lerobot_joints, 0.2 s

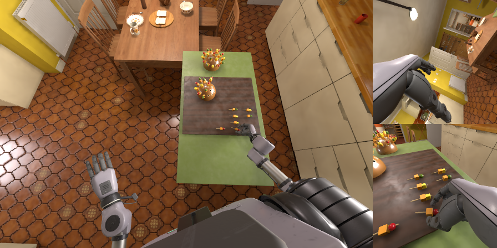R joints -40 31 104 -9 -29 109, 298 -432 28, 41 40 -82, 49 -86 -17, 15, tips 15 25 124, 22 67 126, 5 44 74, -11 40 66, -27 38 59. L joints -49 23 130 -83 -24 71, 331 315 261, 68 42 -61, -73 29 -62, 96, tips 15 12 123, 26 -105 124, 5 -106 125, -16 -106 122, -40 -102 103. Torso joints 636. Base. Camera 209 -18 840, 29 -11 -95, -35 -94 0
{"right_j1.pos": -40.4, "right_j2.pos": 31.2, "right_j3.pos": 104.0, "right_j4.pos": -9.3, "right_j5.pos": -28.7, "right_j6.pos": 109.3, "right_grip.pos": 15, "right_thumb_x.pos": 15.4, "right_thumb_y.pos": 25.4, "right_thumb_z.pos": 124.1, "right_index_x.pos": 22.2, "right_index_y.pos": 66.5, "right_index_z.pos": 125.5, "right_middle_x.pos": 5.0, "right_middle_y.pos": 43.6, "right_middle_z.pos": 74.3, "right_ring_x.pos": -11.3, "right_ring_y.pos": 39.9, "right_ring_z.pos": 65.7, "right_little_x.pos": -27.0, "right_little_y.pos": 37.5, "right_little_z.pos": 59.3, "left_j1.pos": -48.6, "left_j2.pos": 22.5, "left_j3.pos": 130.0, "left_j4.pos": -83.0, "left_j5.pos": -23.9, "left_j6.pos": 71.3, "left_grip.pos": 100, "left_thumb_x.pos": 15.0, "left_thumb_y.pos": 12.0, "left_thumb_z.pos": 123.1, "left_index_x.pos": 25.9, "left_index_y.pos": -105.4, "left_index_z.pos": 124.4, "left_middle_x.pos": 5.0, "left_middle_y.pos": -106.2, "left_middle_z.pos": 125.3, "left_ring_x.pos": -16.1, "left_ring_y.pos": -106.3, "left_ring_z.pos": 121.7, "left_little_x.pos": -39.7, "left_little_y.pos": -102.0, "left_little_z.pos": 103.2, "t1.pos": 635.9, "forward.pos": 0.0, "left.pos": 0.0, "turn_left.pos": 0.0}

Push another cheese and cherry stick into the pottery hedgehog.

{"right_j1.pos": -39.7, "right_j2.pos": 30.5, "right_j3.pos": 103.4, "right_j4.pos": -9.0, "right_j5.pos": -28.7, "right_j6.pos": 108.3, "right_grip.pos": 9, "right_thumb_x.pos": 15.4, "right_thumb_y.pos": 29.3, "right_thumb_z.pos": 124.1, "right_index_x.pos": 22.2, "right_index_y.pos": 61.8, "right_index_z.pos": 125.5, "right_middle_x.pos": 5.0, "right_middle_y.pos": 43.6, "right_middle_z.pos": 74.4, "right_ring_x.pos": -11.5, "right_ring_y.pos": 40.0, "right_ring_z.pos": 65.4, "right_little_x.pos": -27.5, "right_little_y.pos": 38.3, "right_little_z.pos": 59.0, "left_j1.pos": -48.5, "left_j2.pos": 22.5, "left_j3.pos": 130.0, "left_j4.pos": -83.0, "left_j5.pos": -23.9, "left_j6.pos": 71.4, "left_grip.pos": 100, "left_thumb_x.pos": 15.0, "left_thumb_y.pos": 11.9, "left_thumb_z.pos": 123.1, "left_index_x.pos": 25.9, "left_index_y.pos": -105.4, "left_index_z.pos": 124.4, "left_middle_x.pos": 5.0, "left_middle_y.pos": -106.2, "left_middle_z.pos": 125.3, "left_ring_x.pos": -16.1, "left_ring_y.pos": -106.3, "left_ring_z.pos": 121.7, "left_little_x.pos": -39.7, "left_little_y.pos": -102.0, "left_little_z.pos": 103.2, "t1.pos": 635.9, "forward.pos": -0.1, "left.pos": -0.2, "turn_left.pos": 0.0}
